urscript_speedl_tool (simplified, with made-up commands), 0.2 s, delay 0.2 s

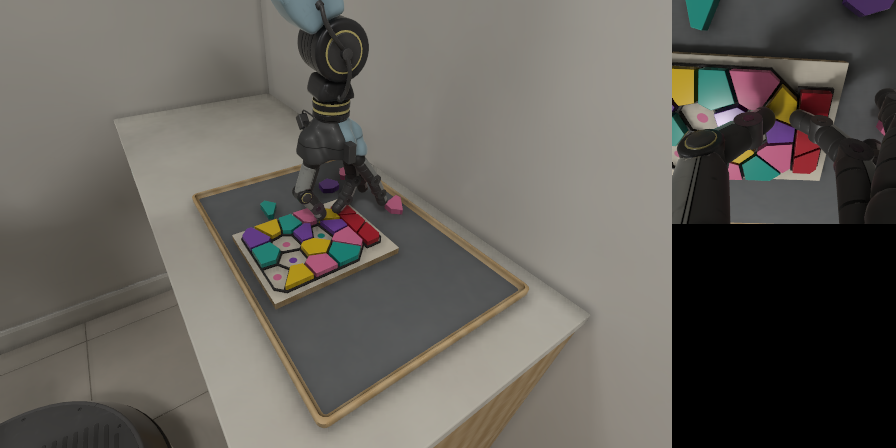R -5 385 549, 0 100 0, 84 0 54, 14, tips 0 -22 176, 30 99 174, 0 16 178, -30 103 173. Camera 444, 1 62 79, 100 -2 0

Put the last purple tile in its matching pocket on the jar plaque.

speedl(in_tool([0.060, 0.032, -0.043, 0.02, 0.00, -1.00]), a=5)
rq_move(189)
set_thumb([0.000, 0.000, 0.000])
set_index([0.000, 0.009, -0.008])
set_middle([0.000, 0.000, 0.000])
set_ring([0.000, 0.030, -0.026])
